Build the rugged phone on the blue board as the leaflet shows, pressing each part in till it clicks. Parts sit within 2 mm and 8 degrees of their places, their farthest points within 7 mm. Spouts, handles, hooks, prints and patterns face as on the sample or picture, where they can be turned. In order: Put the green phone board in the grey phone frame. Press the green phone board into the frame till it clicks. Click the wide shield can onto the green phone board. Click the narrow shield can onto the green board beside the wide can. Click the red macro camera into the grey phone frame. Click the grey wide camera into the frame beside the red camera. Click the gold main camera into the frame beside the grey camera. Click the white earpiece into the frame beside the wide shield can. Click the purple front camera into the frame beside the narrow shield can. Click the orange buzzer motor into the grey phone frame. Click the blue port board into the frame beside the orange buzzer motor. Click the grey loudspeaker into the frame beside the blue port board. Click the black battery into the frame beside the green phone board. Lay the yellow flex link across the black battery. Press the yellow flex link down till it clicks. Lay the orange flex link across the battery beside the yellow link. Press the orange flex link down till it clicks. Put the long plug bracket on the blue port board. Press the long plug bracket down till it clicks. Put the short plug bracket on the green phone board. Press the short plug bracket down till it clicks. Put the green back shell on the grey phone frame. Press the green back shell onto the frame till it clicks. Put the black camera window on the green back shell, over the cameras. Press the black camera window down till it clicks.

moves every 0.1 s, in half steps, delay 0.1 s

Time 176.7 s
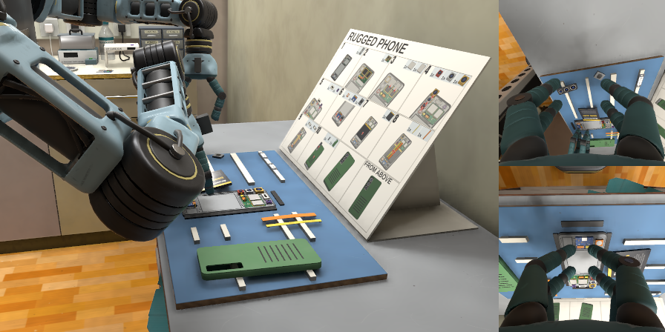C522 R475582436524597506476500597015t519484631i519515631m481517631r481483631e470549359 L471572505499597477600500497049t519531631i519465631m481464632r481535631e401516543

R514418450500490500500t500505499i500493498m500492498r500507498 L514518481498524499500t500488500i500512500m500512500r500488500
R523426428501484498500t500499501i500503501m500500501r500499501 L511516485498520499500t500489500i500513500m500513500r500487500
R533448403501480498500t500502499i500497499m500497499r500504499 L513516485498518499500t500495500i500512500m500513500r500488500
R541468383498476499500t500498501i500504502m500503502r500498502 L513516485498518499500t500496500i500506500m500506500r500494500
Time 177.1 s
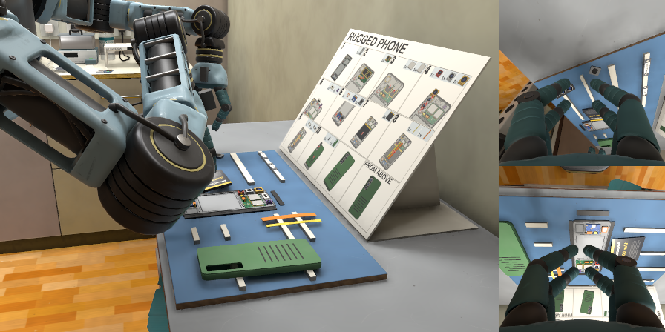C522 R477572431524597508471499596006t519488630i519510629m481512629r481488629e472546355 L473575502496597477599500483024t519518631i519478632m481477632r481522632e404518542

R546486368498472499500 L514516483498518499500t500499499i500502499m500503499
R548494360498470499500 L511514485500518500500t500495499i500506498m500506498r500494498
R549498358498470499500 L511514487500516500500t500499500i500502500m500503500r500498500
R550498356499470497500 L507512490500514500500m500502500
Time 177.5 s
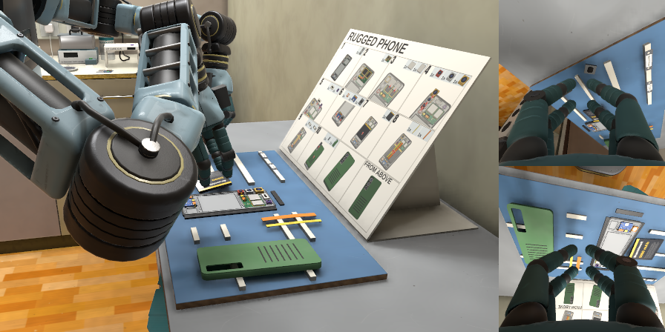C522 R484568412523597511458499591011t519486631i519513631m481514631r481486631e469540334 L476577500493597476596500473013t519514631i519485631m481484631r481515631e408520541

R549500358498470499500 L507510492498512499500
R548500360501470498500 L504508493t500501500
R547498366500472500500 L504508493500508500500
R543498377499474497500 L504508495500508500500
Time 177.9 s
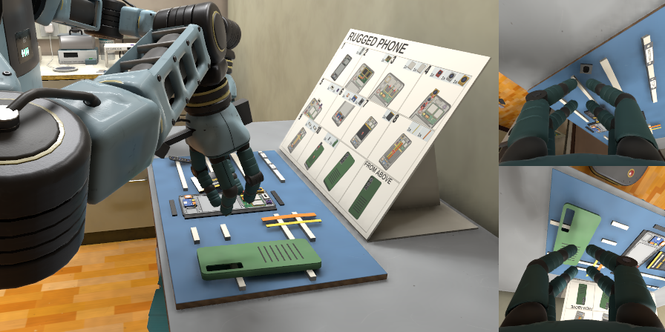C522 R492568390521597515443499582011t519486631i519514631m481514631r481486631e457528310 L477579499491597476594500467011t519513631i519486631m481486631r481514631e410521539

R538498392499478497500 L504508495500508500500
R529498415499482497500 L504508495500508500500
R521498440 L504508495500508500500
R511498464498492499500 L504506495
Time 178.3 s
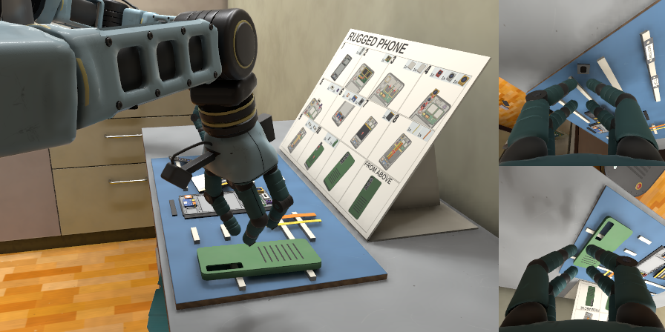C522 R498568372519597518433500574011t519486631i519514631m481514631r481486631e445513299 L478580498490597476593500463012t519514631i519486631m481486631r481514631e412522539

R506498481
R501498492500498500500
hold
hold
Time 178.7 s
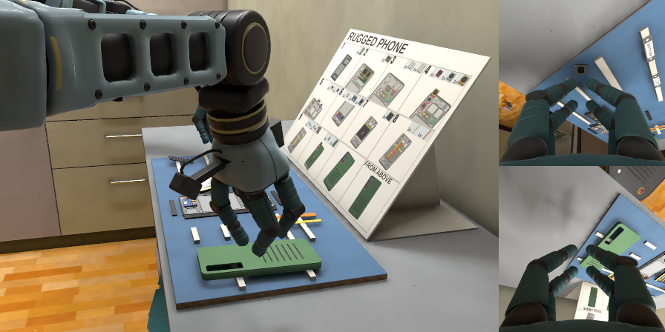C522 R500568368519597518431500572011t519486631i519514631m481514631r481486631e442509298 L479581497489597477592500460012t519514631i519486631m481486631r481514631e413523538

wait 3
R497500501 L497500501
R497502503
L497500503
hold
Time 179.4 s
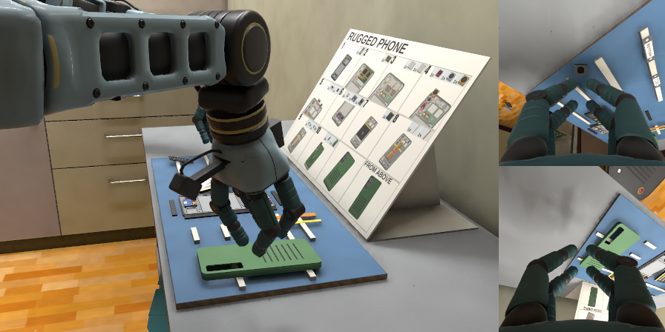C522 R500568368519597518431500572011t519486631i519514631m481514631r481486631e442509298 L479581497490597477592500460012t519514631i519486631m481486631r481514631e413523538

hold
hold
L496510499498502499500
L496520501
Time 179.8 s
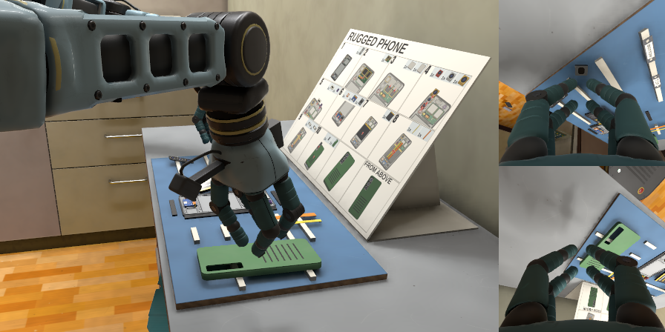C522 R500568368519597518431500572011t519486631i519514631m481514631r481486631e442509298 L479582497490597476592500460012t519514631i519486631m481486631r481514631e413523538

L496530501
L496532501
L496528501
L496522499
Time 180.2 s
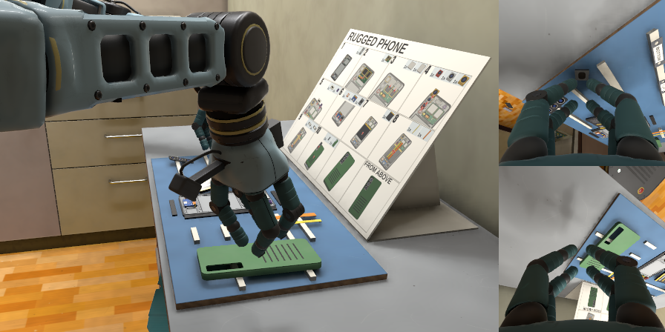C522 R500568368519597518431500572011t519486631i519514631m481514631r481486631e442509298 L478586498490596476591500460012t519514631i519486631m481486631r481514631e413524538

L496516499
hold
hold
hold
